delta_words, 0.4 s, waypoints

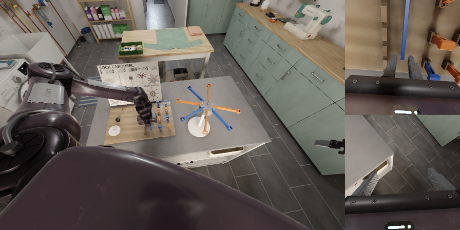R 571 385 108, 40 83 39, 86 -20 -47, 110. L -152 693 355, 0 100 -1, 99 0 14, 24. Base. Head 22 57. Camera 1609, 0 84 54, 100 0 0

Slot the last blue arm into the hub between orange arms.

R right 0 L left 4 down 9 away 26 B500500500 E501500
